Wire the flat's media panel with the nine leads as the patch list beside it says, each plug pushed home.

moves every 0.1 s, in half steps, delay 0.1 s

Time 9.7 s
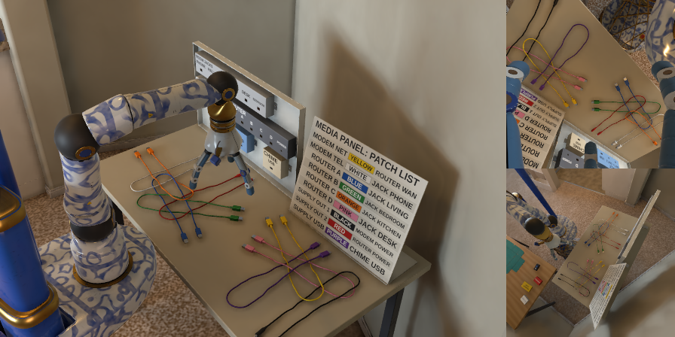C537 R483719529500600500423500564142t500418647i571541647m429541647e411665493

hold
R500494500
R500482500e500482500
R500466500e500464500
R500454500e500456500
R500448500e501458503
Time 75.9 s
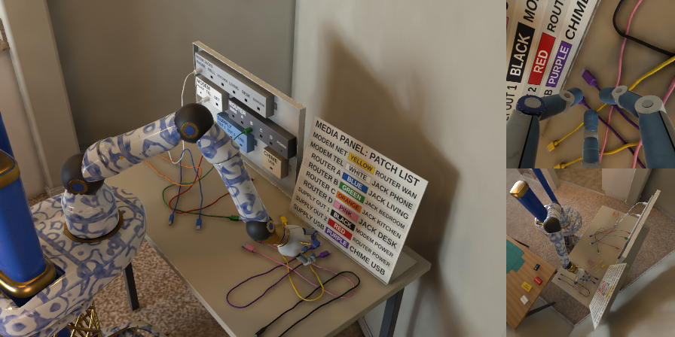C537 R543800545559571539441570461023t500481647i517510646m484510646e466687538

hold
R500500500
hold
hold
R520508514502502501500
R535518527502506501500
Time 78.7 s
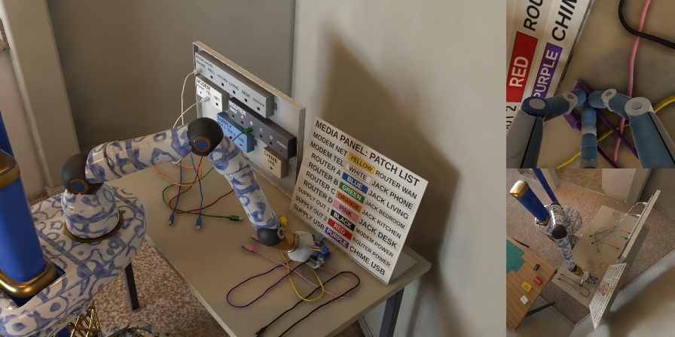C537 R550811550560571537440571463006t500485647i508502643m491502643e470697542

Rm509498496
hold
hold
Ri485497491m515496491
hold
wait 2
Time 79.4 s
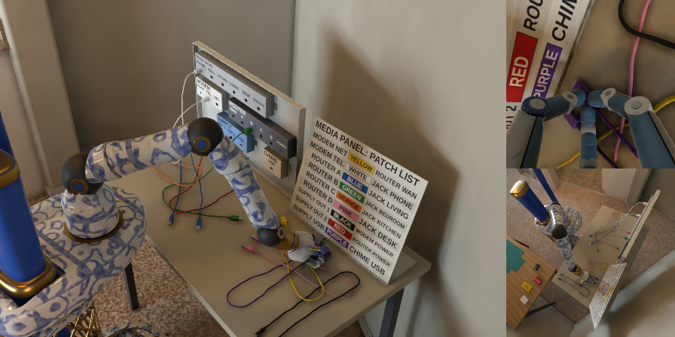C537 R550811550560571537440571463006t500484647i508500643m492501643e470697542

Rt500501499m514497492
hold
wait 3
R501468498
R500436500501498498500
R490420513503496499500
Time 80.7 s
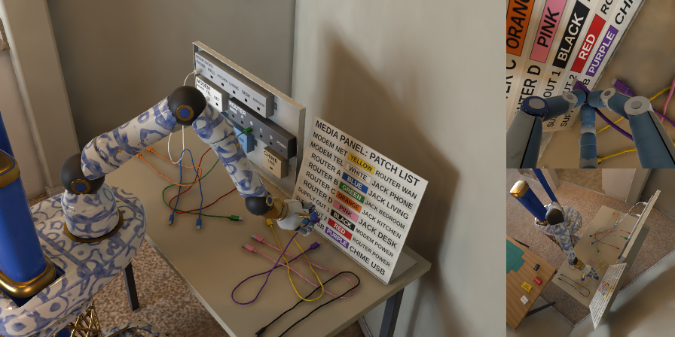C537 R541789565560568542444573461005t500485646i508500643m492501643e461679547

R436478599504492498500e468466544
R436478599503492499500
R436478599503492499500
R436480599504494498500
R434484598504498498500e450482570
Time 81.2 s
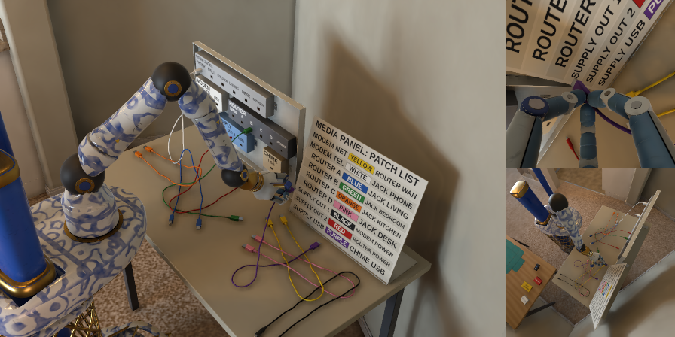C537 R523782593558566548449575459005t500485646i508500643m492501643e450669560

R434486598503502499500e437488593
R436494599503504499500e429498602
R439506597501506498500e430512605
R457530582501508498500e447532599
R477548563501506498500e467554589
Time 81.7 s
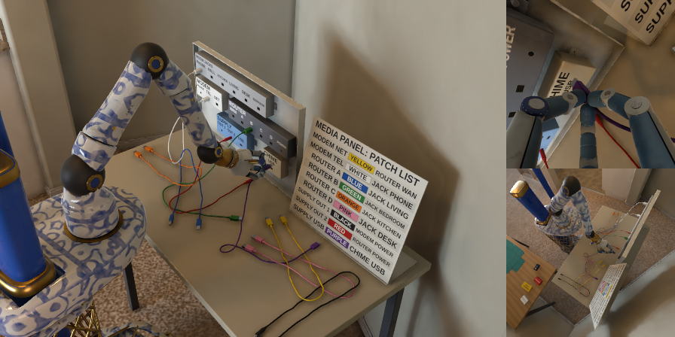C537 R506781619560564548449577462005t500485646i508500643m492501643e434667584

R493558540501504498500e483562573
R501552522e499556550
R504532509
hold
hold
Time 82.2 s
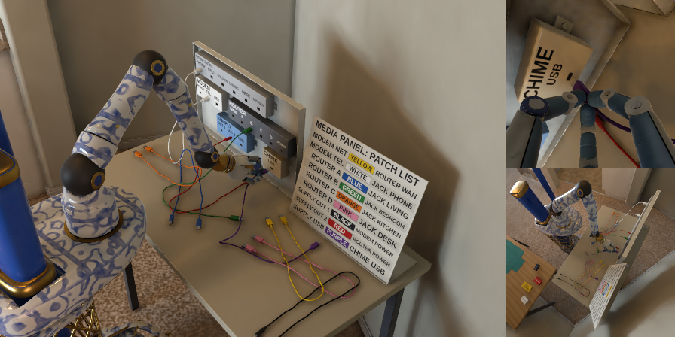C537 R505793627562563547448578464005t500485646i508500643m492501643e430680600

hold
hold
hold
hold
R505498503502500501500
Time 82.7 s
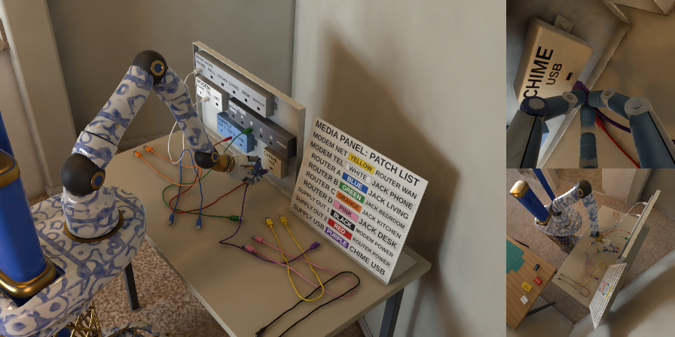C537 R505793627562563547449578464005t500485646i508500643m492501643e430680600

R510498506503500502500
R510500506503500502500
R509500505
R508498507
R508498507
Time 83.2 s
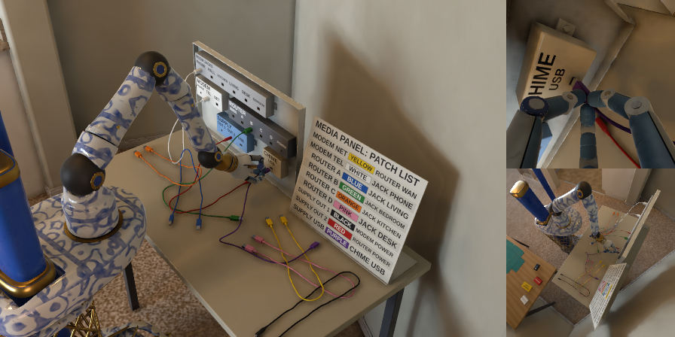C537 R507793629562563548448578466005t500485646i508500643m492501643e432681600

R509498508
R511496509
R515496511t500500501
R516496512
R517496514i485495491
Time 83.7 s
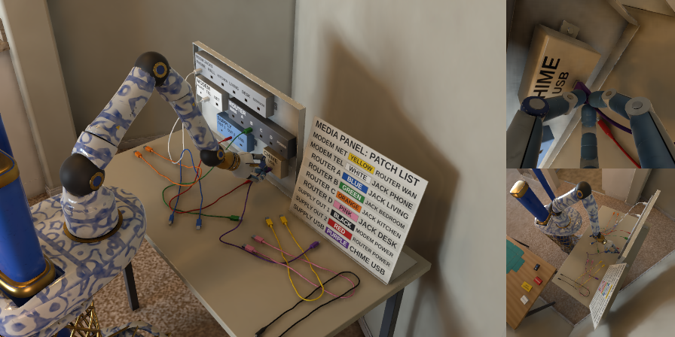C537 R509792630561563548447578465006t500485647i508502643m491503643e432681599

R519498516m514494491
Ri485495491m514495492
hold
hold
hold
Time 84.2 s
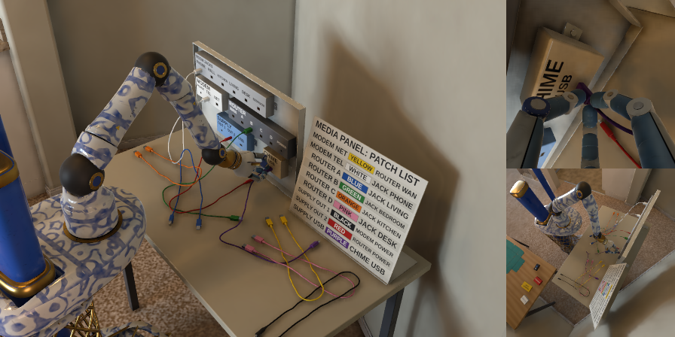C537 R510792630561563548447577465007t500485647i508504643m491504644e432681599

hold
Rt500496499i506504499m494504499
hold
Ri507503499m493503499
Ri508502499m493502499
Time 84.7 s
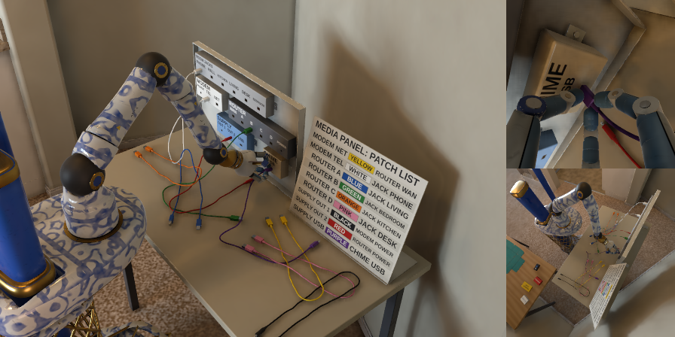C537 R511792632561563548447578465015t500482646i512507642m487508642e433681599

Ri508501499m492501499
Ri509502500m495502500
Ri502501503m499501503
Ri495500502m504500502
Rm505499502
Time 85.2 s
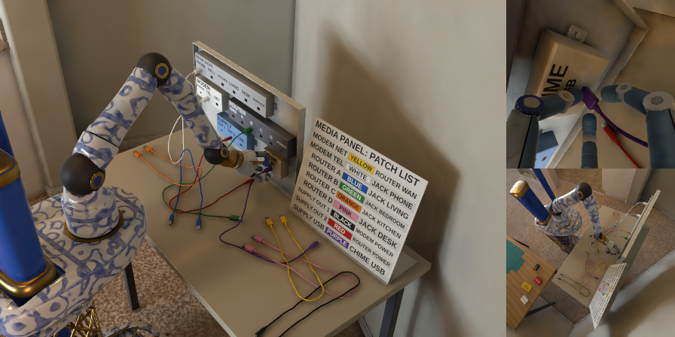C537 R512792632562562548448578466027t500481646i521509643m480510643e433681599

Ri495500502m503499502
Ri499500503m501500503
Ri501501503
R497498498
R475486483499498502500
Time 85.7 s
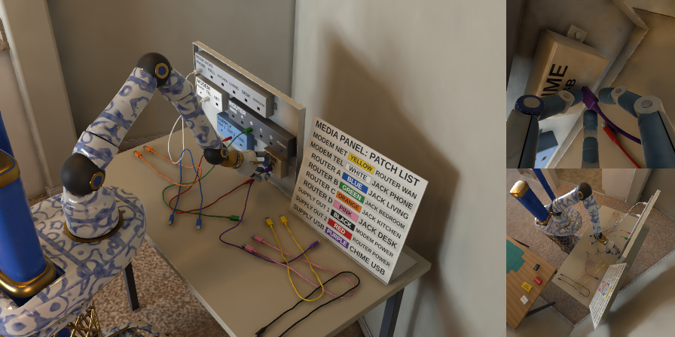C537 R511792632562563548448578466022t500481646i517510646m483509647e433682599

R450478471496496502500
R418494471494494503500
R400516481493492505500e461480507
R406530503490494506500
R425538526490498506500e448518542
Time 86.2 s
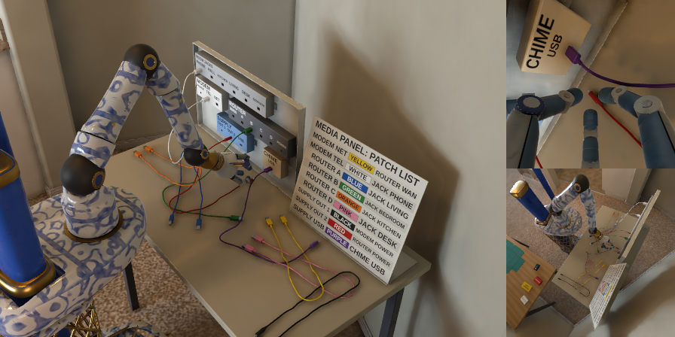C537 R492792626557566548447575460022t500481646i517510647m484509647e425675599

R456546537493502505500e455536550
R485544533495502504500e475540539
R499528518e492526521
Re499508506
hold
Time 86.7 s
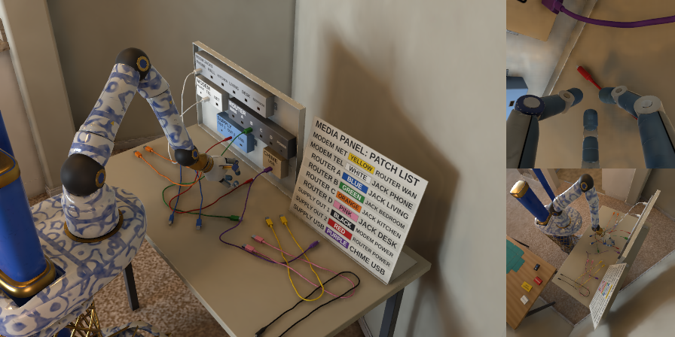C537 R485801633555571544445571456022t500481646i517510647m484509647e417682608

hold
R522510518
R545520533
R546528532500498500500
R534532522
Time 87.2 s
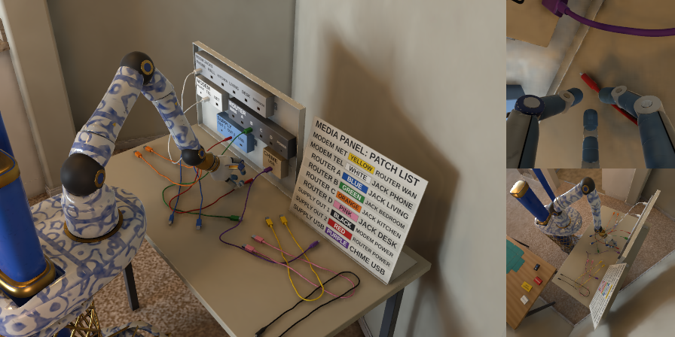C537 R491804638555571544445571456022t500481646i517510647m484509647e419686609

R519530511
R509524505
R502512501
R500508500i501503501m499503500
Ri501507502m498507501
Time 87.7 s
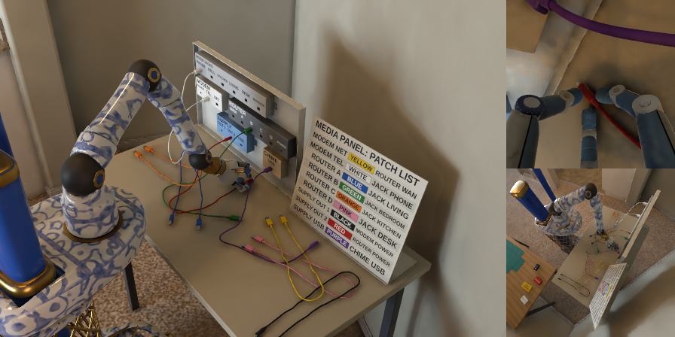C537 R494810640555570545445571456019t500481646i516506646m484506646e423693612

Ri502510503m498511502
Rt500502500i490502500m510502500
Ri485496493m514496494
Ri486496493
Ri495499497m505499497
Ri496502500m503503500
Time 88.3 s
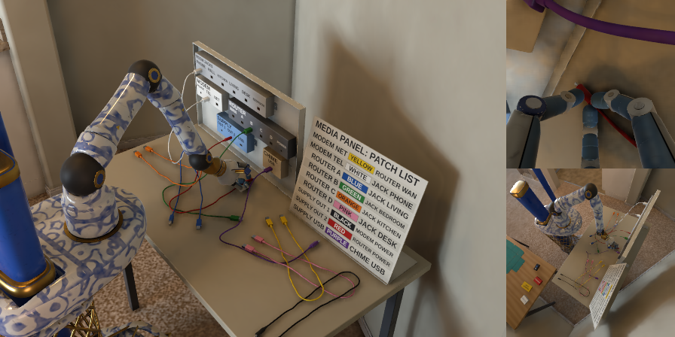C537 R494811640555571545445571455008t500483646i508504643m491504643e423693612

hold
Rm502503500
hold
hold
hold
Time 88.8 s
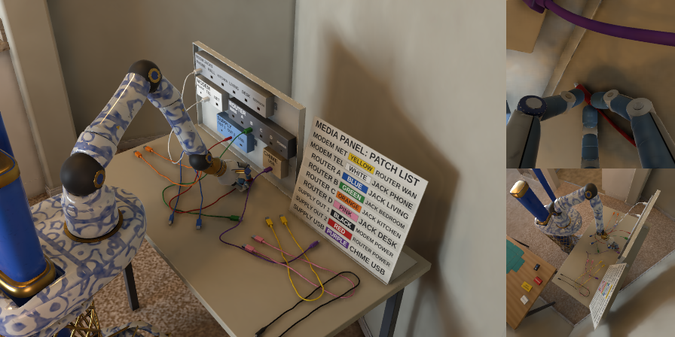C537 R495810640555571545445571456009t500483646i508504644m490505644e423693612

Ri487493491m513493491
hold
Rm513494492
Ri490498494m512498494
Ri490500495m511500495
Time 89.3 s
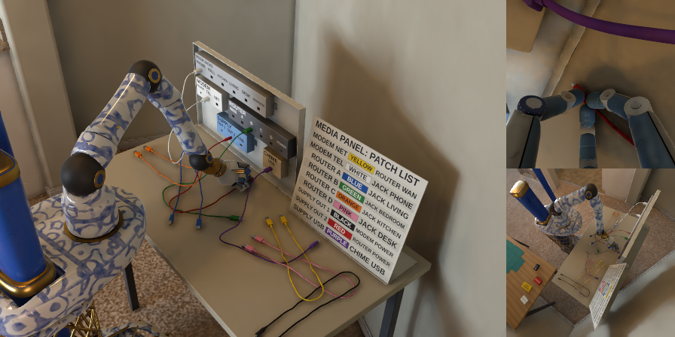C537 R494811640555571545445571456006t500483646i507500642m491500642e423693612

hold
hold
hold
hold
Ri485497491m515497491
hold
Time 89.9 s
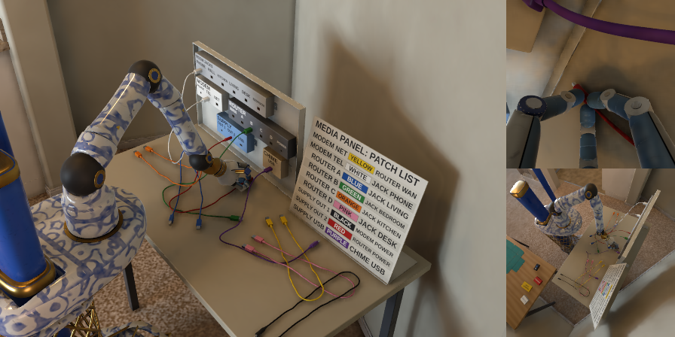C537 R494811640555571545445571456006t500483646i507500642m491501642e423693612

hold
hold
hold
hold
hold
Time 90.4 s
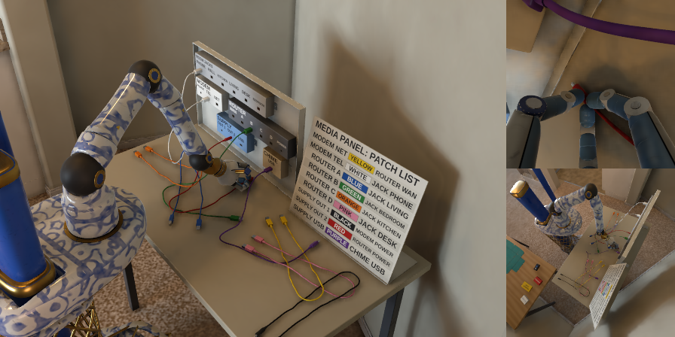C537 R494811640555571545445571456005t500483646i506500642m491500642e423693612

hold
hold
R502470489500498500500e507470481
R502440476500494500500e509440464
R506422455500490500500e515424446
R509412441501486498500e520416430
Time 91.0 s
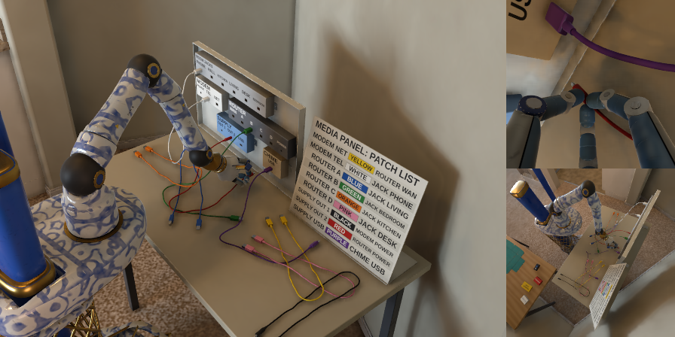C537 R495802636554571546447571454005t500483646i506500642m491500642e424687608

R512406431501484498500e520412414
R514404425502484501500
R515404423502484501500
R517402422501486498500
R522402430
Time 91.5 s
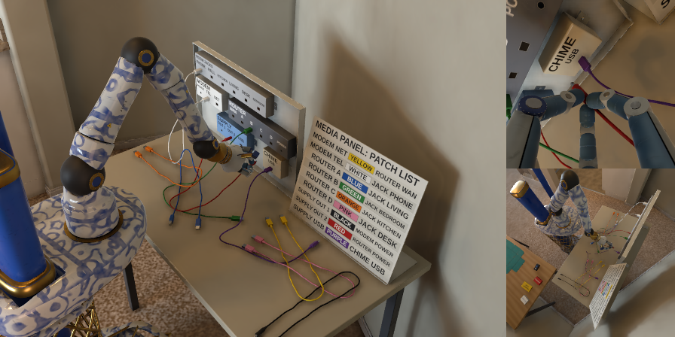C537 R498776617548569554454572448005t500483646i506500642m491500642e428664585

R528402444500500500500
R546410480499520502500
R561428519499540502500
R550486541499536502500
R528546539500520500500
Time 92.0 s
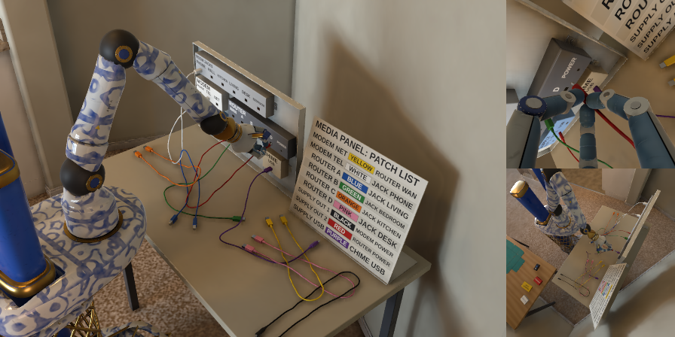C537 R509754611556569546446572456005t500483646i506500642m491500642e420651568

R517566531500510500500
R512556523
R506532510
hold
R500502500
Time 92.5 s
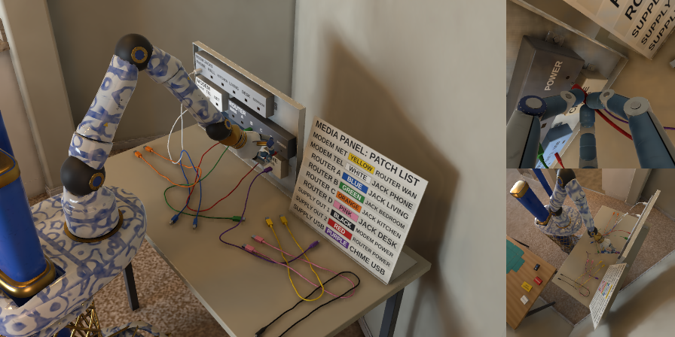C537 R513767617558570542443572459005t500483646i506500642m491500642e425660582

hold
R500500500500502500500
R500500500
R506500506498500503500
R513500510497500505500
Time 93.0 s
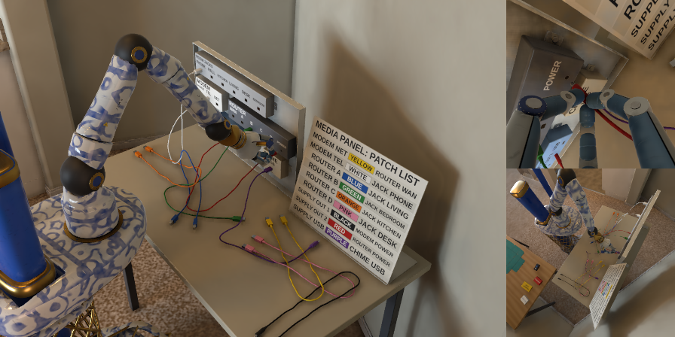C537 R513768617558570541443571460005t500483646i506500642m491500642e425661583

R512498507
R508498507
R508498507
R508498507
R509496508
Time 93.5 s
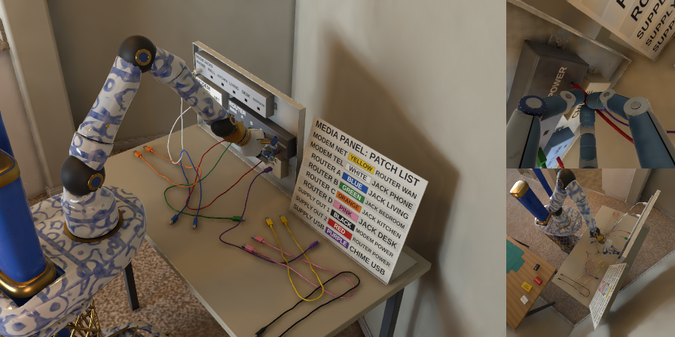C537 R516767619557572540441570459005t500483646i506500642m491500642e427661581

R511496509
R513496510
R515496511500500500500
R515496513
R517498514i485494490m515494490
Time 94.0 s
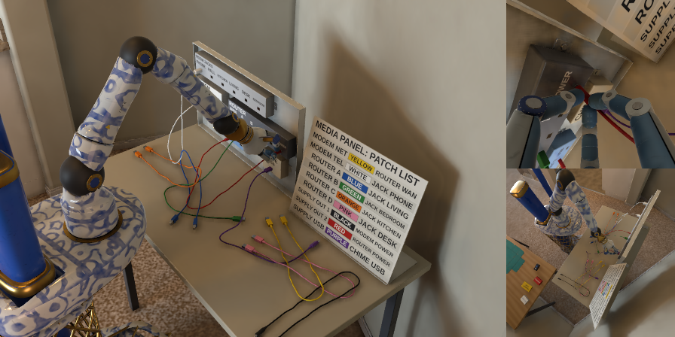C537 R517767620557572540441569459007t500483646i507503642m491504643e429661580

R515500513m515492490
hold
Rm515493490
hold
Rt500498501i489495494m511495493
Ri506504499m494504499
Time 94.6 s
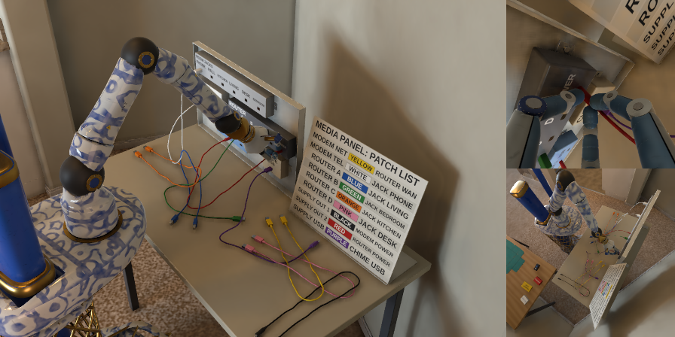C537 R518766621557572539441569459008t500483646i506504642m491505643e430662580

hold
Rt500499500i507502499m493503499
Ri508501499m493502499
Ri509502501m493503500
Ri506503502m497502501
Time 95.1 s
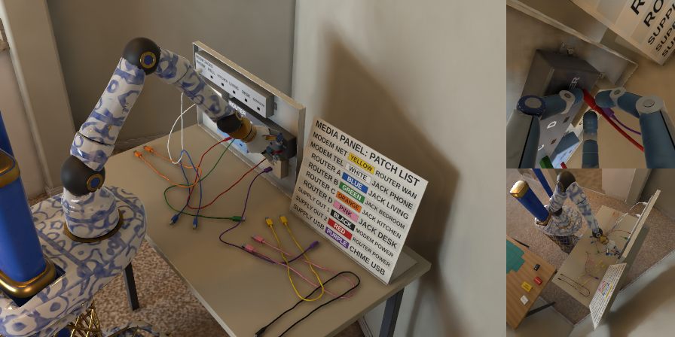C537 R520766622557572540441569459020t500482647i514507641m483509641e430662580

Rt500498500i502503502m499501501
hold
Rt500498500
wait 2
R482476487t500499501
R460454477498496499500
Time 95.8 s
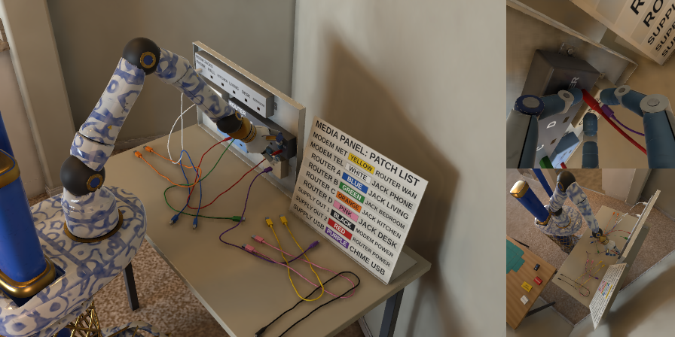C537 R519766622557572540441569459025t500480646i518511643m481510642e430662580

R428452484498490499500t500501501i499499502m501500502
R405464500497482501500t500501500m503499502
R390482517495470504500i498499502m504498502
R383498529492462507500i499499502m502499502
R386510538492458507500m500500503
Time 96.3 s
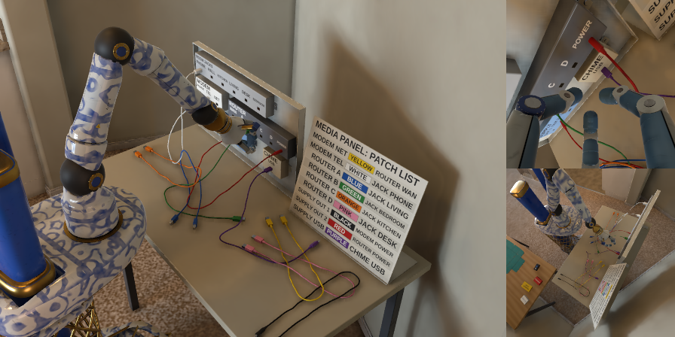C537 R496756622549573547449568447023t500481647i517510645m484509644e417651570

R385514542493456508500i500500501
R386520545493454508500
R386524545494452506500
R389530549497450505500
R395536550499450506500
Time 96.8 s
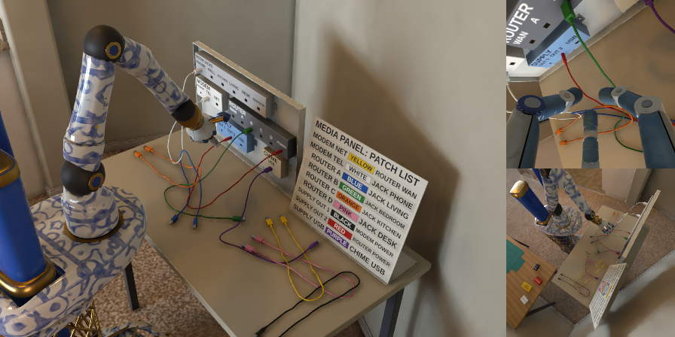C537 R465761634523578558473562426023t500481647i517510646m483510647e411648566

R397544554499448506500
R400548553501448505500
R402550554505450503500
R403554555505450503500
R404556558508450502500
